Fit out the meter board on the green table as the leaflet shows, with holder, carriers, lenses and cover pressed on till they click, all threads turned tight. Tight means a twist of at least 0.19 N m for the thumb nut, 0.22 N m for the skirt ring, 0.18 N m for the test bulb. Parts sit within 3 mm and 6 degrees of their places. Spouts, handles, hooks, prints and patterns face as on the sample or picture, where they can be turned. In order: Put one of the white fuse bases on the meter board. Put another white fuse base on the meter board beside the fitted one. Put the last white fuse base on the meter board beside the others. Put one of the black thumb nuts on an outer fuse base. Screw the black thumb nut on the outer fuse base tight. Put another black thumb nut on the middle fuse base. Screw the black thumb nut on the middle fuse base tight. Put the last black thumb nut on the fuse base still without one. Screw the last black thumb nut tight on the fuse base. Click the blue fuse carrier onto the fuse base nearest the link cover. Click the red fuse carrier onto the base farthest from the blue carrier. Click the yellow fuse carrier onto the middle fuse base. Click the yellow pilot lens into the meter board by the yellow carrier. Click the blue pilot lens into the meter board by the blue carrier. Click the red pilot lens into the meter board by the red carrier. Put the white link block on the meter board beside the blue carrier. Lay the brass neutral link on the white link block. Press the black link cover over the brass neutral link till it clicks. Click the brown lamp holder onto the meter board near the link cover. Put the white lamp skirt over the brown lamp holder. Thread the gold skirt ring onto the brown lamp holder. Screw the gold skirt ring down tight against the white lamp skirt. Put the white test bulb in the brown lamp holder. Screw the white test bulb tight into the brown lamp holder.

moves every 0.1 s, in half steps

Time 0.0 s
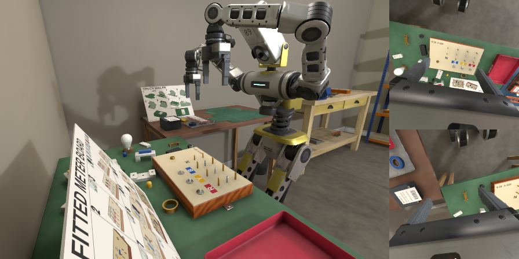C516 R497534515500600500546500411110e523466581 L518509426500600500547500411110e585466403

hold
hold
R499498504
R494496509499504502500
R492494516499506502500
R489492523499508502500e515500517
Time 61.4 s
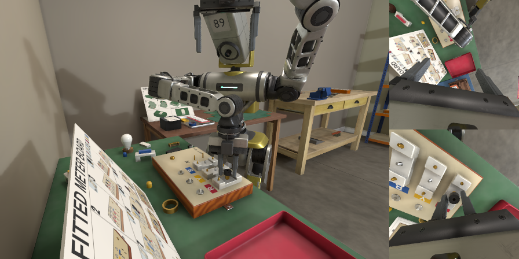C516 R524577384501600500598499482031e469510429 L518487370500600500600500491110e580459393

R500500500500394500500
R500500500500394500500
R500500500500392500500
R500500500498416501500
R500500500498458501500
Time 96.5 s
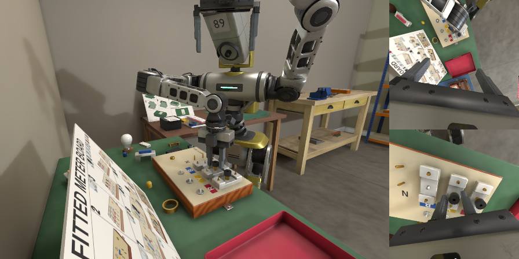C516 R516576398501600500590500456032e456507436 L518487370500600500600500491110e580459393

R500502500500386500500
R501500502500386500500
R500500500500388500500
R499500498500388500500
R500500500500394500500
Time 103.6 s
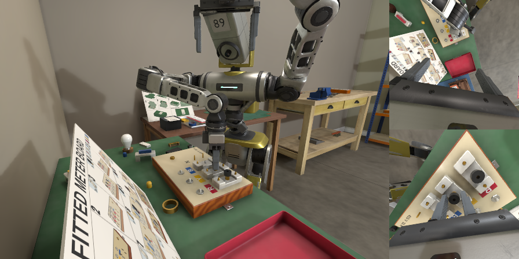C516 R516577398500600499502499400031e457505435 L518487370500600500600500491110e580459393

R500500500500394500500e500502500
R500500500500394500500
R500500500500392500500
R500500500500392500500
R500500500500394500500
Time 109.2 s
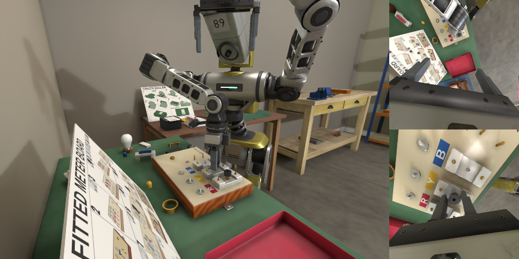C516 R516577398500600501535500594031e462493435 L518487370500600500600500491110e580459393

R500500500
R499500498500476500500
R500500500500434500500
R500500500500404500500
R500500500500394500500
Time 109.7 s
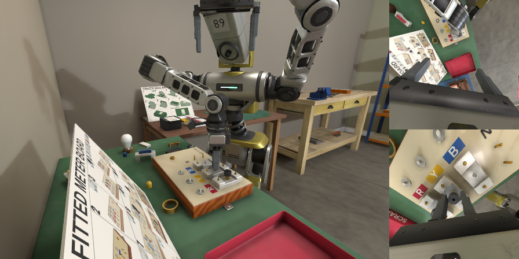C516 R516577398500600500496500600031e461495435 L518487370500600500600500491110e580459393

R500500500500392500500
R499500498500390500500
R500500500500392500500
R500500500500392500500
R500500500500392500500
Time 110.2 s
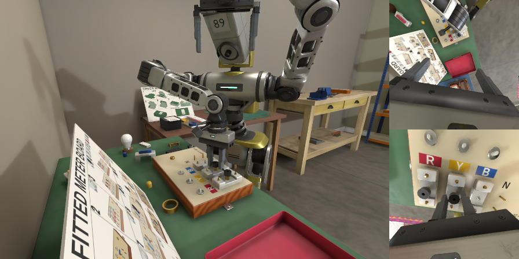C516 R516577398499600500414499551031e459499435 L518487370500600500600500491110e580459393

R500500500500392500500
R500500500500392500500e496508501
R500500500500390500500
R500500500500390500500
R500500500500392500500
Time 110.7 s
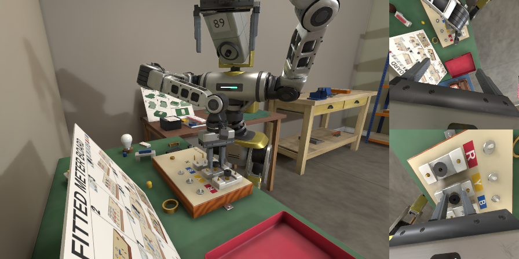C516 R516577398499600500410499456031e458502435 L518487370500600500600500491110e580459393

R500500500500392500500
R500500500500392500500
R500500500500392500500e498502501
R500500500500392500500
R500500500500392500500
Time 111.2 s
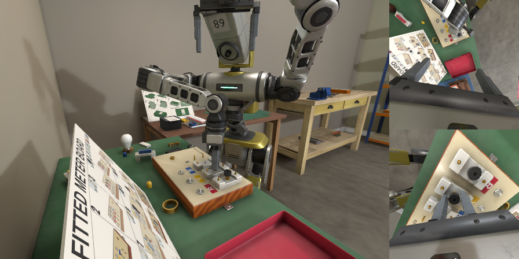C516 R516577398500600499487499401031e457504436 L518487370500600500600500491110e580459393

R500500500500392500500
R499500498500392500500
R500500500500390500500
R500500500500390500500
R500500500500392500500
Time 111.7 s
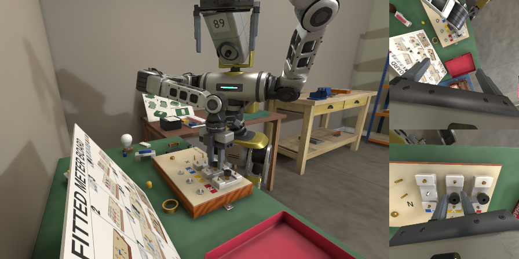C516 R516577398500600499576499435031e456507436 L518487370500600500600500491110e580459393

R500500500500392500500
R500500500500392500500
R500500500501392502500e503500498
R500500500501392502500
R500500500500392500500
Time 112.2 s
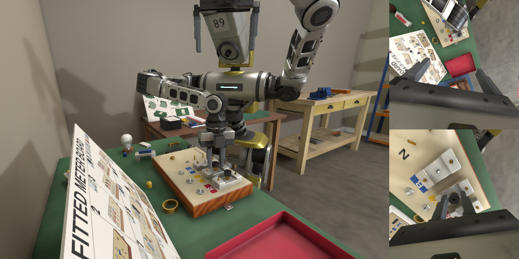C516 R516577398500600500596500527031e456508435 L518487370500600500600500491110e580459393

R500502500500392500500
R500500500500414500500
R502500499500456500500
R500500500
hold
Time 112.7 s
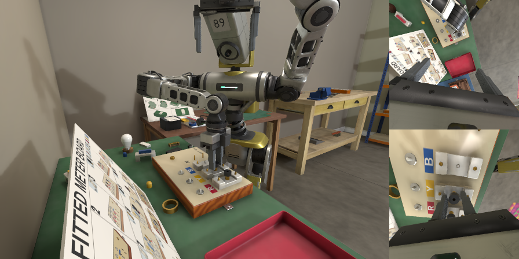C516 R516577398500600501565500576031e456509435 L518487370500600500600500491110e580459393

R500500500500500500469
hold
hold
hold
R500500500500524500500
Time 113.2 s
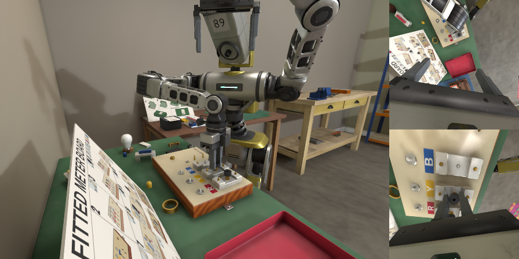C516 R516577398500600501565500576023e456509435 L518487370500600500600500491110e580459393

R500500500500566500500
R500500500500598500500e498492501
R500500500500608500500
R500500500500608500500
R500500500500608500500
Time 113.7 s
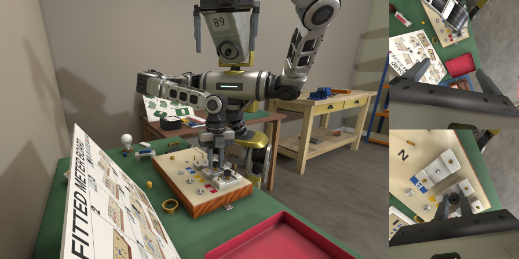C516 R516577398500600500600500506023e456508435 L518487370500600500600500491110e580458393

R500500500500608500500e504488499
R500500500500608500500
R500500500500610500500
R500500500500610500500
R500500500500608500500
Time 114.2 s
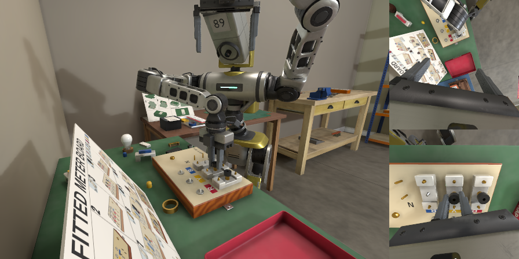C516 R516577398500600500560500420023e457506436 L518487370500600500600500491110e580459393

R500500500500608500500
R500500500500608500500
R500500500500608500500
R500500500500608500500
R500500500500610500500e504488499
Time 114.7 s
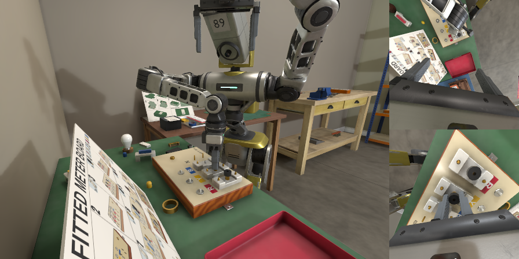C516 R516577398500600499467500406023e457505436 L518487370500600500600500491110e580459393

R500500500500610500500
R500500500500608500500
R500500500500608500500
R500500500500608500500
R500500500500610500500e509482498
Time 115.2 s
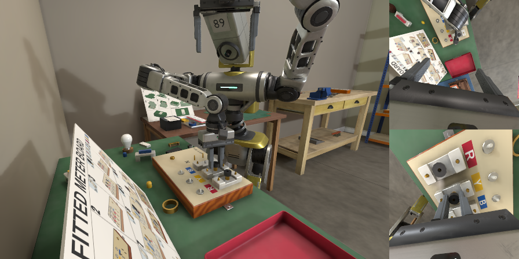C516 R516577398500600500403499476023e458502435 L518487370500600500600500491110e580459393

R500500500500610500500
R500500500500608500500
R500500500500608500500
R500500500500608500500
R500500500500608500500
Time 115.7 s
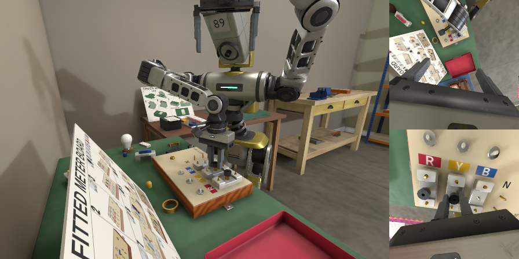C516 R516577398499600500427500568023e460498435 L518487370500600500600500491110e580459393

R500500500500608500500
R500500500500610500500
R500500500500610500500
R500500500500608500500
R500500500500584500500e508482501
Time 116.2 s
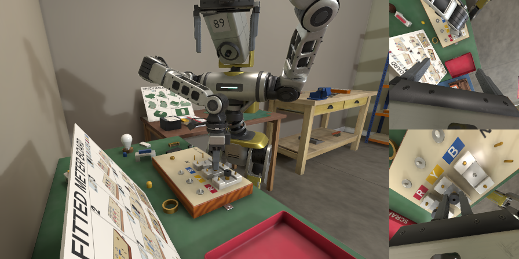C516 R516577398500600500517500599023e461495435 L518487370500600500600500491110e580459393

R500500500500542500500
R500500500500512500500
hold
hold
R500500500500500500510
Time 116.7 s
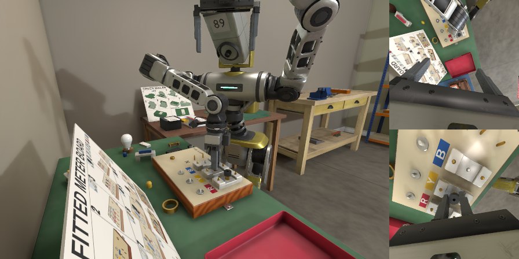C516 R516577398500600500535500594023e462494435 L518487370500600500600500491110e580459393

R500500500500500500508
hold
hold
R501500502500476500500
R500500500500434500500
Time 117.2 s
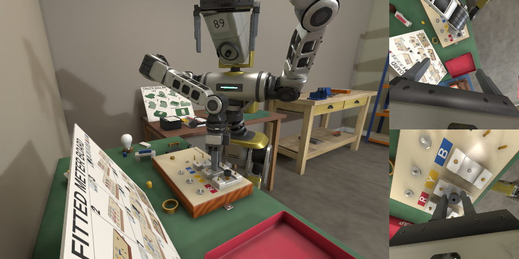C516 R516577398500600500523500597031e462494435 L518487370500600500600500491110e580459393

R500500500500404500500
R500500500500396500500
R500500500500394500500
R500500500500394500500
R500500500500394500500
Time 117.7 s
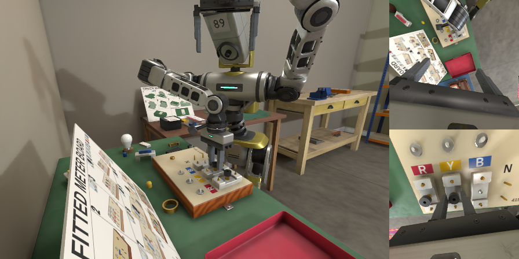C516 R516577398499600500434499575031e460498435 L518487370500600500600500491110e580459393

R500500500500392500500
R500500500500392500500
R500500500500394500500
R500500500500394500500
R500500500500394500500e496506501
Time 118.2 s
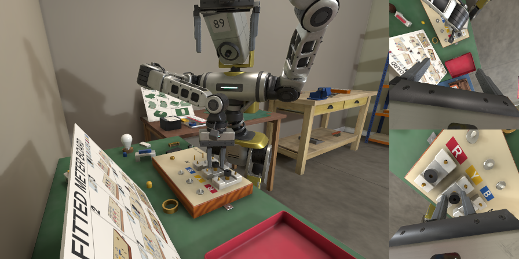C516 R516577398499600500401499488031e458502435 L518487370500600500600500491110e580459393

R500500500500392500500
R499500498500392500500
R500500500500394500500
R500500500500394500500
R500500500500394500500
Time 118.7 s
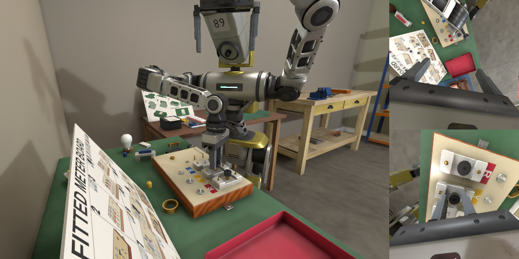C516 R516577398500600499454499411031e457504435 L518487370500600500600500491110e580459393

R500500500500394500500
R500500500500392500500
R500500500500392500500e500502500
R500500500500394500500
R500500500500394500500
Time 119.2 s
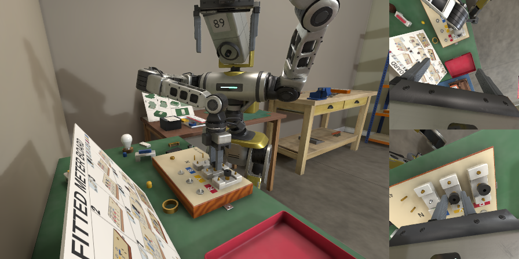C516 R516577398500600499548499412031e457506436 L518487370500600500600500491110e580459393

R500500500500394500500
R500500500500392500500
R500500500500392500500
R500500500500394500500
R500500500500394500500
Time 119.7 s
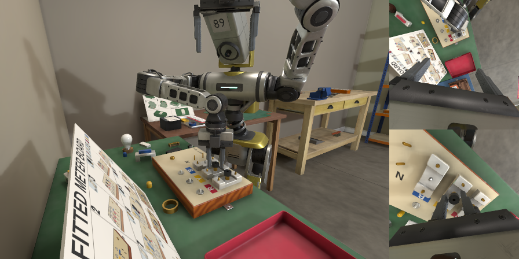C516 R516577398501600500600499490031e456508436 L518487370500600500600500491110e580459393

R500500500500394500500
R500500500500394500500
R500500500500392500500e502500499
R500500500500416500500
R500500500500458500500
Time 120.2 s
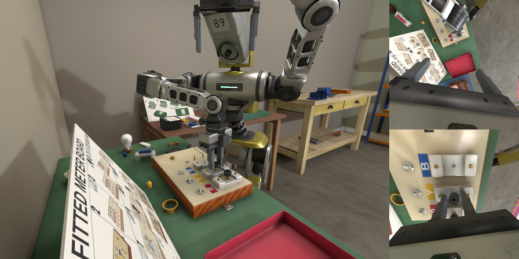C516 R516577398501600501573499569031e456509436 L518487370500600500600500491110e580459393

hold
hold
R500500500500500500468
hold
hold
hold
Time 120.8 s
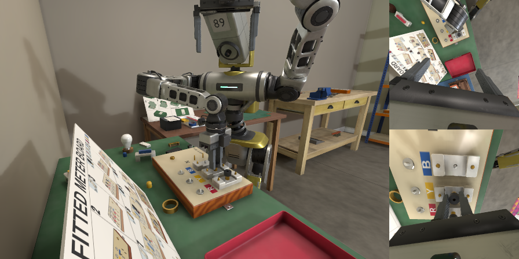C516 R516577398501600501571499570023e456509436 L518487370500600500600500491110e580459393

R500500500500524500500
R500500500500566500500
R500500500500596500500
R500500500501606502500
R500500500501608502500e506488498
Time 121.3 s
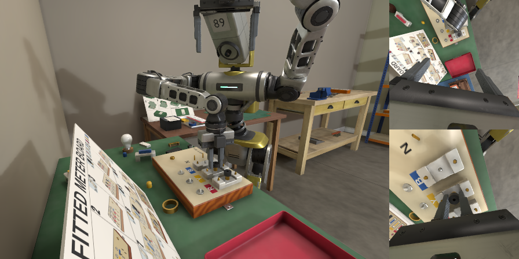C516 R516577398501600500598499518023e456509436 L518487370500600500600500491110e580459393

R500500500500608500500
R500500500500608500500
R500500500500608500500
R500500500500608500500
R500500500501608502500
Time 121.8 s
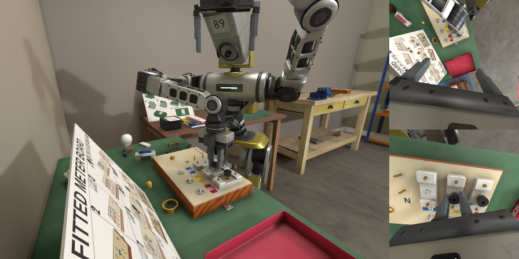C516 R516577398501600500569499428023e456507436 L518487370500600500600500491110e580460394

R500500500501608502500
R500500500500608500500
R500500500500608500500
R500500500500608500500
R500500500500608500500e506486498
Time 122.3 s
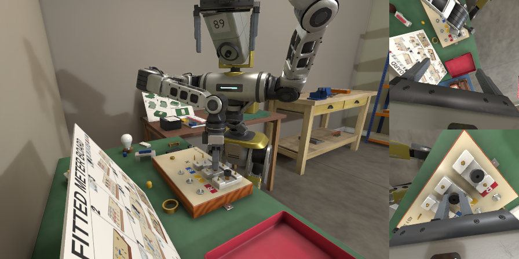C516 R516577398500600499478499402023e457505436 L518487370500600500600500491110e580460394

R500500500500608500500
R500500500500608500500
R500500500500608500500
R500500500500608500500
R500500500500608500500
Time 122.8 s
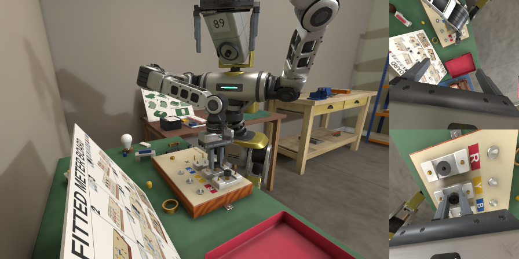C516 R516577398499600500407499464023e458503435 L518487370500600500600500491110e580459393

R500500500500608500500
R500500500500608500500e509482498
R500500500500610500500
R500502500500610500500
R501502502500610500500
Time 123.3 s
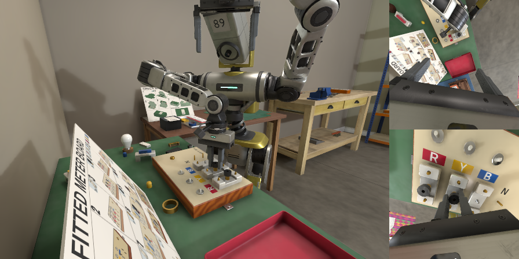C516 R516577398499600500418499558023e459499435 L518487370500600500600500491110e580459393

R501504502500608500500
R500504500500598500500
R500504500500580500500
R500504500500554500500
R500504500500526500500
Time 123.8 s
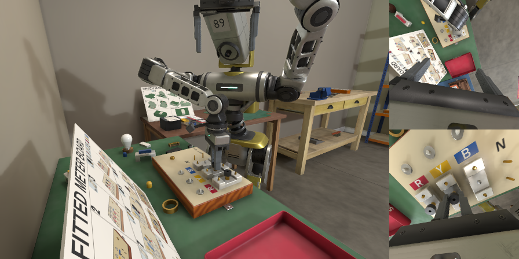C516 R516577398500600500480500598023e460497435 L518487370500600500600500491110e580459393

hold
hold
R498502501502502499510
hold
hold
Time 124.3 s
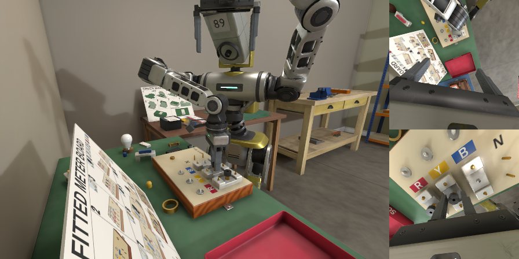C516 R516578398500600500483500599032e460497435 L518487370500600500600500491110e580459393

hold
hold
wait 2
R500482500
R498460501
R486436505498506501500
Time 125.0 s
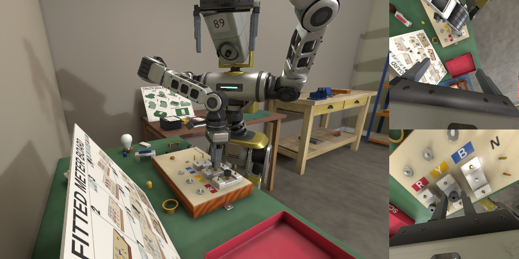C516 R516574398500600501484500599032e460495436 L518487370500600500600500491110e580459393

R472422513501512502500
R448426524500514500500
R429440535500514500500
R414456541500514500500
R410466544500514500500
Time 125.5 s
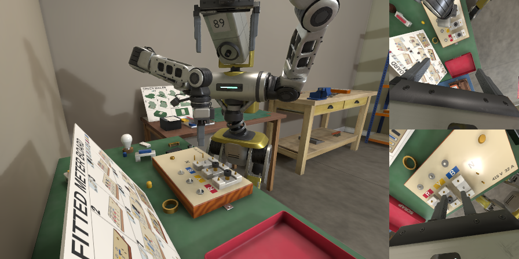C516 R501557406500600500496500600032e447486450 L518487370500600500600500491110e580459393

R408474543501516502500
R406478544501516502500
R406482544501514502500
R406484544500514500500e455504590
R406484544500516500500
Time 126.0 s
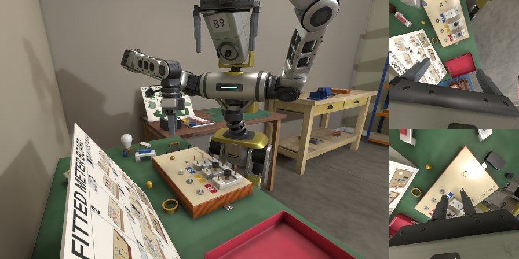C516 R477551417500600500510500600032e432486473 L518487370500600500600500491110e580459393

R406486547503516500500
R404486546501514502500
R406488544501514502500
R409488542500514500500
R415490540500514500500
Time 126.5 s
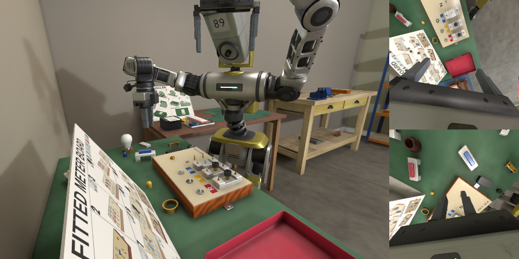C516 R452547429500600500523500597032e425492496 L518487370500600500600500491110e580459393

R435492530501510502500
R460494520501506502500
R482496509
hold
hold
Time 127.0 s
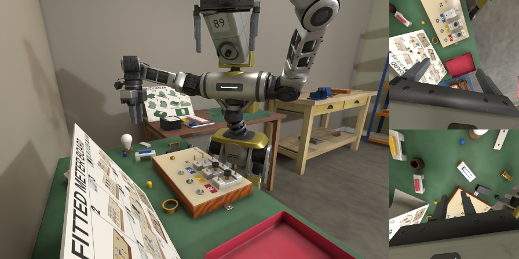C516 R442546434500600500528500596032e424495504 L518487370500600500600500491110e580459393

hold
R500502500 B500500496
B500500487
B500500472
R498500501500502500500 L498500501 B500500458
Re502492503 B500500445
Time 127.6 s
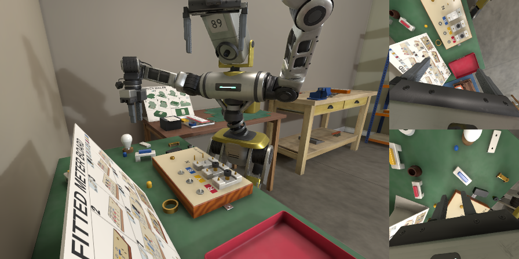C516 R439546442500600501536500593032e426495513 L510487373500600500599500483110e574459391

R500500503 L497500503 B500500436
B500500429
R500500503 B500500426
B500500425
B500500428
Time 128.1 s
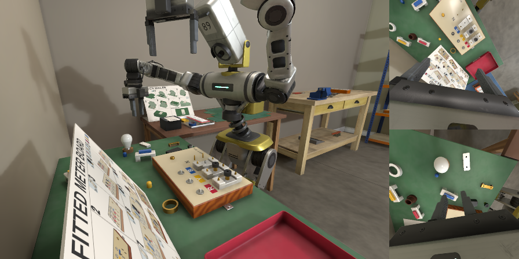C516 R433546473500600500559500581032e439494544 L483487387500600500591500459110e549459389

B500500434
B500500443
L501500498 B500500455
R499500497 B500500468
B500500482
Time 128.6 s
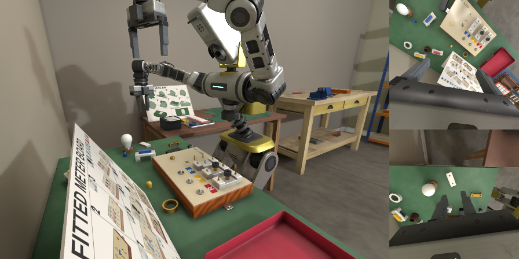C516 R433546496500600500573500568032e453494564 L466487402500600499581499442110e532459391

L501500498
R501500498 L502500496
hold
hold
hold
E502500
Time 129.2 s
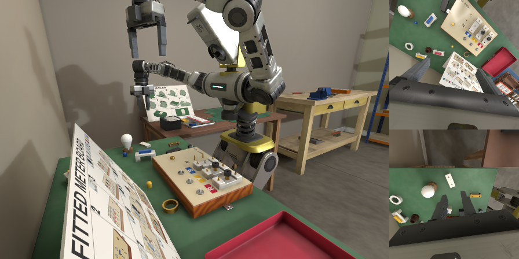C516 R433546496500600500574500567032e454494565 L465487402500600500581500441110e531459391

E518498
E544496
E568493
E573493
E555495
